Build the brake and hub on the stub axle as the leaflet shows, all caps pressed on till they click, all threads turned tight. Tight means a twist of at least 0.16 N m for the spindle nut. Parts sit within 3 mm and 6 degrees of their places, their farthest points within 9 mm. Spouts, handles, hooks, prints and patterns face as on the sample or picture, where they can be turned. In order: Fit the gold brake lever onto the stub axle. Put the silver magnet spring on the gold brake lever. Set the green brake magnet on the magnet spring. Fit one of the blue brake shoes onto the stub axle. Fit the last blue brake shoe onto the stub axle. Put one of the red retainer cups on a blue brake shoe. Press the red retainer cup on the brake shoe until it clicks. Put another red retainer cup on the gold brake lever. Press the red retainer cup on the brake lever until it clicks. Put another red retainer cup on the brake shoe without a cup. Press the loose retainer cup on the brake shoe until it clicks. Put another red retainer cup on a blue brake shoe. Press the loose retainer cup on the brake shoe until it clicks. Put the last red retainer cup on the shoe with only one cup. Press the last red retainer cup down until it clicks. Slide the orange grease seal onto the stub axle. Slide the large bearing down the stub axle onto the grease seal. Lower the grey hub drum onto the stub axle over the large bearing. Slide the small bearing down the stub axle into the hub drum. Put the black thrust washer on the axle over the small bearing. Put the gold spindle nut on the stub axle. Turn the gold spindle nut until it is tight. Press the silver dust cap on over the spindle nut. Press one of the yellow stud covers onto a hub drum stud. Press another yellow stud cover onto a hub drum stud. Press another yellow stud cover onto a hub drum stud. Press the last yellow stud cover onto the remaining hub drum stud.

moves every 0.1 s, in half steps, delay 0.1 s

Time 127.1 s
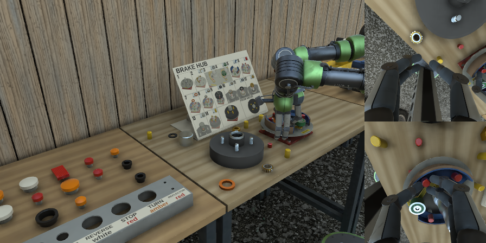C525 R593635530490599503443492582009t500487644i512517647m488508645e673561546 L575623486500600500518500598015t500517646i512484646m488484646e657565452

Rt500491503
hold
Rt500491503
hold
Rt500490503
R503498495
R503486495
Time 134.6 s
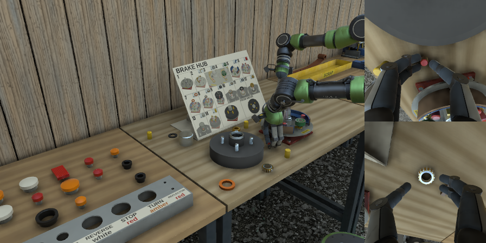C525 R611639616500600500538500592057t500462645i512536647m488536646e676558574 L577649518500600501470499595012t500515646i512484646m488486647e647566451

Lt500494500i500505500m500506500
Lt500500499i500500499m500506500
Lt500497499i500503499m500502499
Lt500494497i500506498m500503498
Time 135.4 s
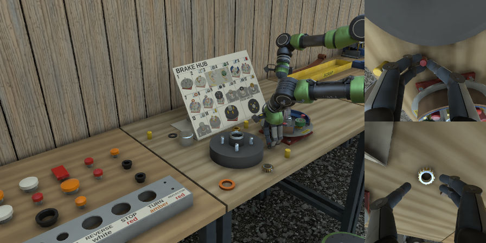C525 R611639616500600500538500592057t500462645i512536647m488536646e676558574 L577649518500600501470499595004t500510645i512485647m488494646e647566451

Lt500494497m500501499
hold
hold
L501496498t500494498m500501500
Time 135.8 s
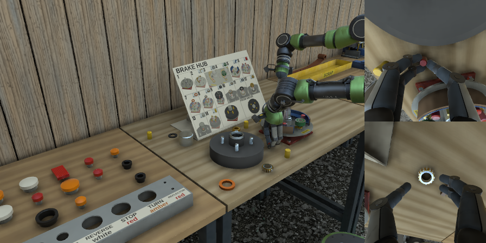C525 R611639616500600500538500592057t500462645i512536647m488536646e676558574 L577649518500600501470499595003t500510645i512485647m488494646e647566451

L501480498
L502458501
L501424517500502500500
L502396534500504500500
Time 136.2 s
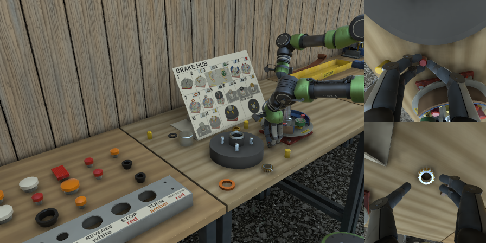C525 R611639616500600500538500592057t500462645i512536647m488536646e676558574 L577646518500600501470499595004t500510645i512485647m488493646e648566451

L504380561500510500500
L509378581500518500500
L519388596500536500500i500509497
L529398605500554500500
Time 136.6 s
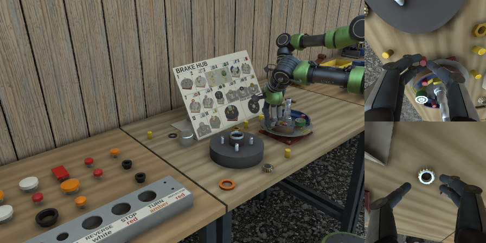C525 R611639616500600500538500592057t500462645i512536647m488536646e676558574 L577631526499600501474499597003t500510645i512485647m488493646e647566452

L544412604499578502500
L555426602499598502500
L565446589501612503500
L569464575502620501500t500493497i500510496m500502499
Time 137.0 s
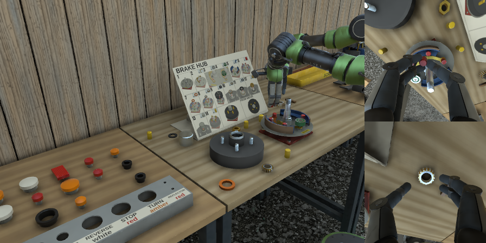C525 R610639616500600500538500592057t500462645i512536647m488536646e676558574 L583615544498600500517500599003t500510645i512485647m488493646e637565462

L573484561502624501500i500511496
L573502549499624502500t500492497m500503499
L574522541499624502500
L573542533499622502500m500502499
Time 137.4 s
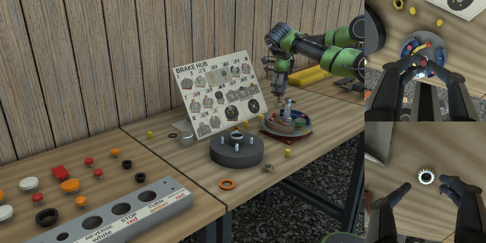C525 R611639616500600500538500592057t500462645i512536647m488536646e676558574 L592612553497600501568501574003t500510645i512485647m488494646e633564469

L567566525499610502500
L557586518499592502500
L539588510498564499500
R501498498 L523574505500538500500t500493497m500500501
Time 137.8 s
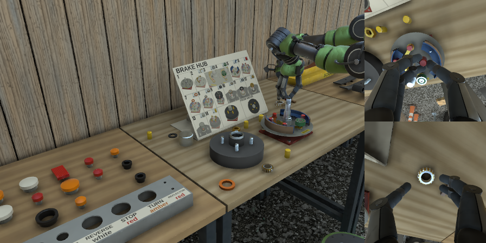C525 R611639616500600500538500592057t500462645i512536647m488536646e676558574 L604623559496600502599504517002t500510645i512485647m488495645e630561479

L510548499t500492497i500512496
Lm500501500
hold
L502502497500500500500t500493497i500511496
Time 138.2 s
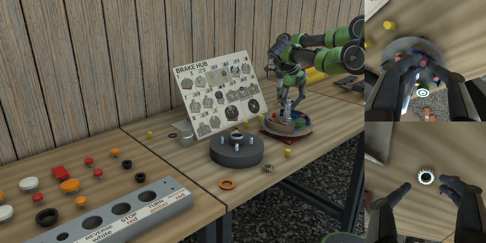C525 R611639616500600500538500592057t500462645i512536647m488536646e676558574 L605631559497600502600503505003t500509645i512485647m488494646e630561481

hold
hold
L502500501497500501500i500512495
L502502501496500500500
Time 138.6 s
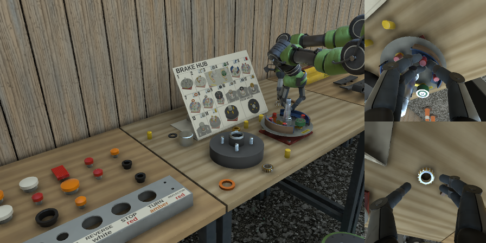C525 R611639616500600500538500592057t500462645i512536647m488536646e676558574 L606631559497600502600503505003t500510645i512485647m488494646e630561481

L502510501
L501518498
L501520498
L502518497
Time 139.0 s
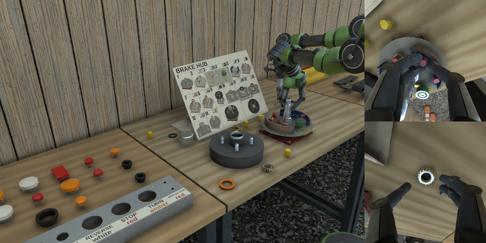C525 R611639616500600500538500592057t500462645i512536647m488536646e676558574 L606633559497600500600503505002t500510645i512486647m488494646e629560483

Lt500494498i500510497m500499500
L501504498500500500500t500495498i500508497
Lt500495498i500510496
Lt500494498i500512496m500501500
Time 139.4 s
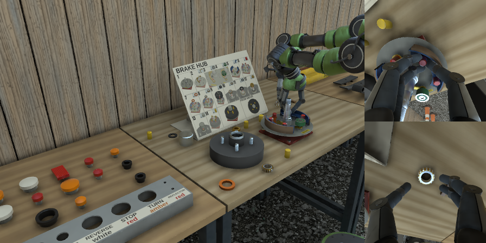C525 R611639616500600500538500592057t500462645i512536647m488536646e676558574 L606635559497600500600503505003t500509645i512485647m488494646e629560483

Lt500493497i500513495
hold
Li500512495m500501499
hold
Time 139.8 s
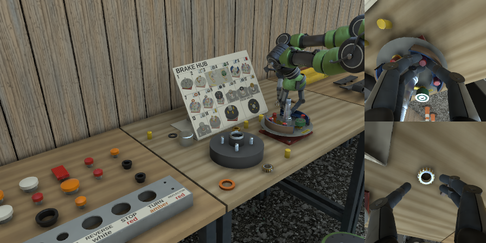C525 R611639616500600500538500592057t500462645i512536647m488536646e676558574 L606635559497600500600503505002t500509645i512485647m488494646e629560483

hold
hold
Lt500496498i500507497
Lt500499500i500502500
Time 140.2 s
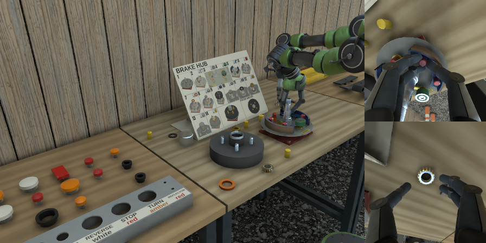C525 R611639616500600500538500592057t500462645i512536647m488536646e676558574 L606635559497600500600503505002t500509645i512485647m488494646e629560483

Lt500501500i500499500m500499500
Lt500503500i500498500m500497500
Lt500504500i500497499m500496500
Lt500505500i500497499m500495500
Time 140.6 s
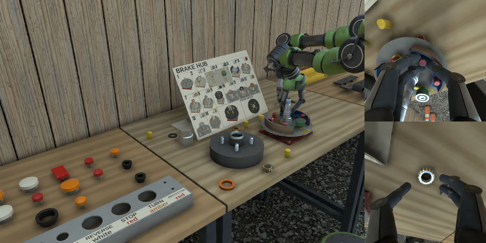C525 R611639616500600500538500592057t500462645i512536647m488536646e676558574 L606635559497600500600503505006t500510644i512482647m488492645e629560483

Lt500505501
Lt500505501i500499500
Lt500506501i500502500
Li500504500
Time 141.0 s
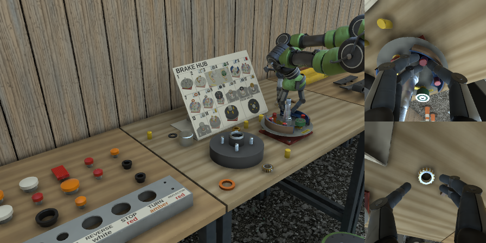C525 R610639616500600500538500592057t500462645i512536647m488536646e676558574 L605635559497600500600503505010t500512644i512480646m488489646e629560483

Lt500506502
Lt500506502
Lt500507502
L504500500t500507502
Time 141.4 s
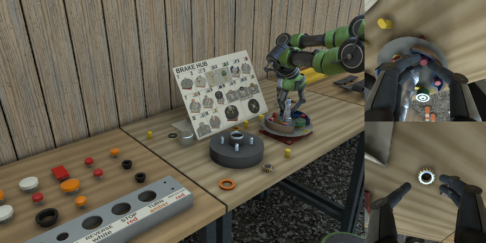C525 R610639616500600500538500592057t500462645i512536647m488536646e676558574 L605635559497600500600503505010t500513644i512483647m488489646e629560483

Lt500507503
Lt500507503
L504496500
L503484499t500508503
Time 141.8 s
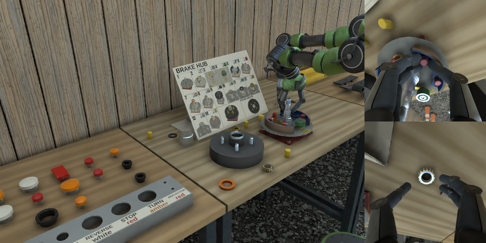C525 R610639616500600500538500592057t500462645i512536647m488536646e676558574 L605635559497600500600503505010t500513644i512483647m488489646e629560483

L500472500
L493468500499500497500
L486472503
L476484501500500496500t500501500
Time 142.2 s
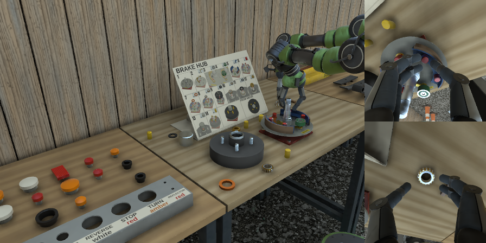C525 R611639616500600500538500592057t500462645i512536647m488536646e676558574 L605631559498600499600502505017t500520647i512484646m488489646e628560483

L471494501501500494500t500497499m500497501
L477500500t500496498m500496501
L486506501
L496512500
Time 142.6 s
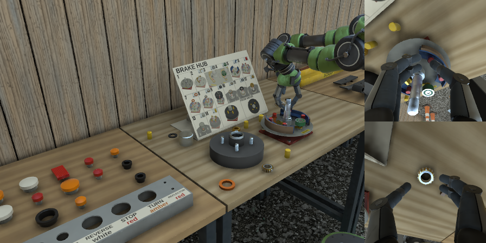C525 R611639616500600500538500592057t500462645i512536647m488536646e676558574 L601630560500600500600500505015t500517646i512484646m488486646e626559485

L499520497
L501532498
L500542496t500501501
L500542496
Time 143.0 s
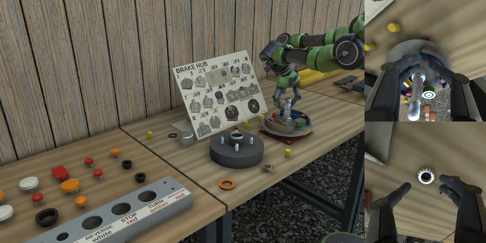C525 R611639616500600500538500592057t500462645i512536647m488536646e676557574 L601632560501600500600499504013t500514643i512484646m488485646e625558486

hold
Lt500505504
L493536496t500506505
Lt500507506
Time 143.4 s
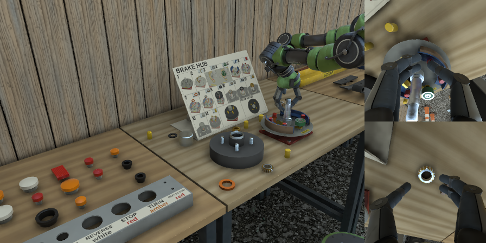C525 R611639616500600500538500592057t500462645i512536647m488536646e676557574 L602632560502600501600498504011t500513642i512484646m488485646e624557487

Lt500508506
L495532497t500508506
L498516496t500509506
L499498497499500502500t500509506
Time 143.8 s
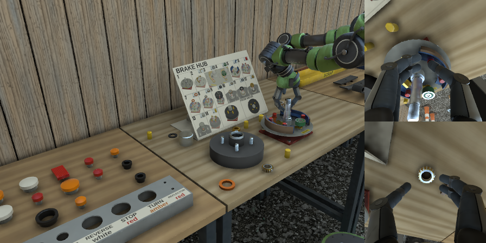C525 R611639616500600500538500592057t500462645i512536647m488536646e676557574 L601632560503600500600497504012t500514643i512484646m488485646e624557487

L504480498t500510506
L506468499500500500500
L508468498
Lt500499499
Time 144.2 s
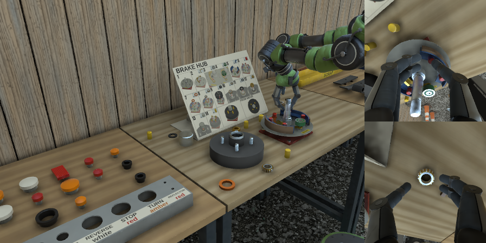C525 R610639617501600500538500592057t500462645i512536647m488536646e676558574 L601630560503600500600497504021t500523649i512484646m488485646e625558486

Lt500495496
Lt500494496
hold
hold
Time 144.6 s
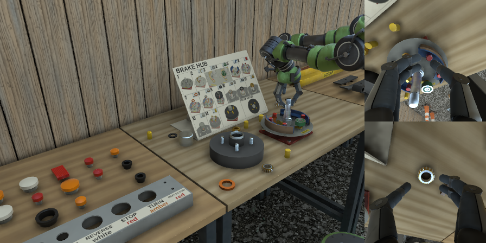C525 R611639616500600500538500592057t500462645i512536647m488536646e676558574 L602627560502600500600498504016t500518646i512484646m488485646e626559485

hold
hold
hold
L502500497
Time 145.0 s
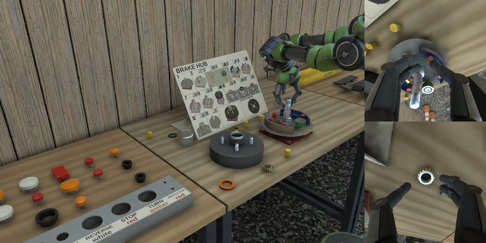C525 R610639617500600500538500592057t500462645i512536647m488536646e676558574 L601627560503600500600497504015t500517645i512484646m488485646e626559485

hold
hold
hold
Lt500501501i500499501m500498501
Lt500511504i500489504m500488504
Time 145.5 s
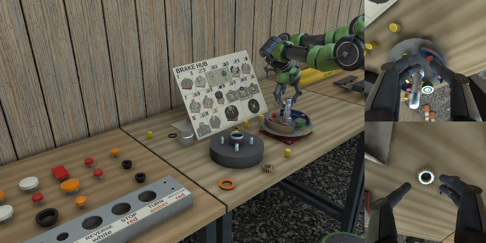C525 R611639616500600500538500592057t500462645i512536647m488536646e676558574 L601628560502600500600497504016t500517646i512484647m488485646e626559485

Lt500531505i500469505m500468505
Lt500545501i500454501m500457501
Lt500543497i500456496m500455496
Lt500530495i500470495m500469495
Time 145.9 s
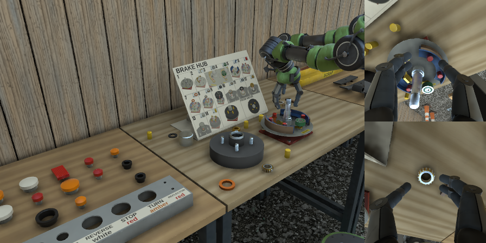C525 R611639616500600500538500592057t500462645i512536647m488536646e676558574 L601627560502600500600498504088t500553650i512448652m488449651e626559485

Lt500515496i500485496
hold
hold
L500484496504500500500t500495500i500505500m500505500
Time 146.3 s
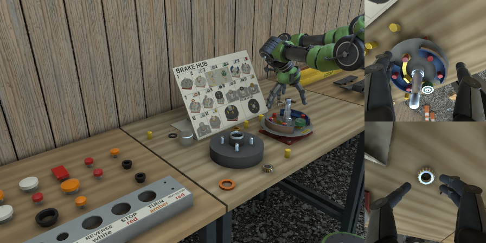C525 R611639616500600500538500592057t500462645i512536647m488536646e676558574 L601628560502600500600497504126t500575646i512426647m488426647e626559485

L498468492510498504500t500488500i500512500m500512500
L487440476516492505500t500489500i500511500
L474418458516486508500t500490499i500510499m500509499
L455412432518476509500t500490499i500510499m500510499
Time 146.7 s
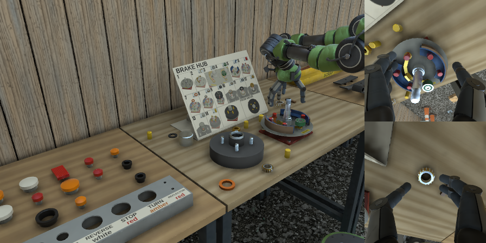C525 R611639617500600500538500592057t500462645i512536647m488536646e676558574 L601624559501600504600499505110t500565646i512437647m488437647e627560482

L440422411516468508500t500489500i500511500m500510500
L428442392513462506500t500488500i500512500m500511500
L420460385508458502500t500488497i500512497m500512498
L418476381503456502500t500488494i500512493m500511495
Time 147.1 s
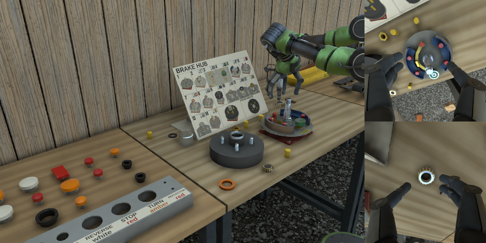C525 R611639616500600500538500592057t500462645i512536647m488536646e676558574 L593611548496599513598501520085t500552646i512450647m488449647e631564470

L416488380500456500500t500489488i500510490m500512488
L416500380499456502500t500495493i500505493m500505493
L416506380497456501500t500496494i500503494m500504493
L416514380497454501500t500498500i500501499m500501500
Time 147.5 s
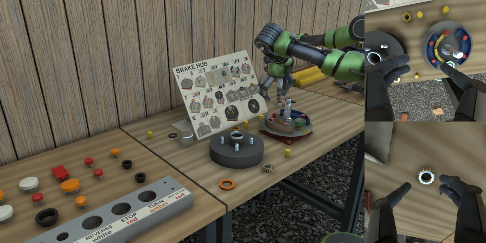C525 R611639616500600500538500592057t500462645i512536647m488536646e676558574 L578609527492599513589501545057t500538636i512464637m488463637e636565460

L416518380495454497500t500499500i500499500m500501500
L416524380494456494500t500500499i500500499m500501499
L417528383493456493500
L416534385492456490500
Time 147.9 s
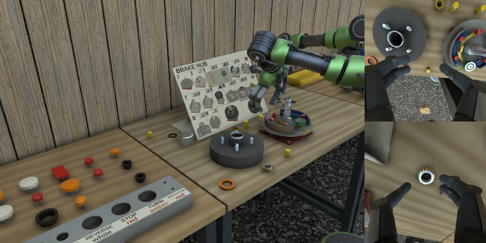C525 R611639616500600500538500592057t500462645i512536647m488536646e676558574 L565612509492599509576500565054t500536634i512465635m488465636e635565458

L418538386491456488500
L416542388491458488500
L418546386493458489500
L418550389495458490500
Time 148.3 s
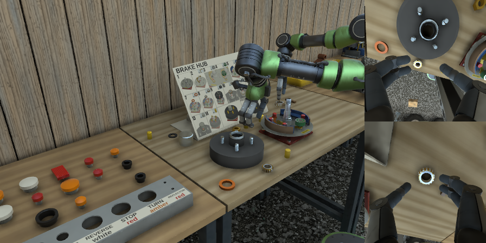C525 R610639616500600500538500592057t500462645i512536647m488536646e676558574 L552618491497600504559499581054t500536634i512465634m488466635e627564457

L423556389495458492500
L425562393498460496500
L427570397498462499500
L434580405500464500500
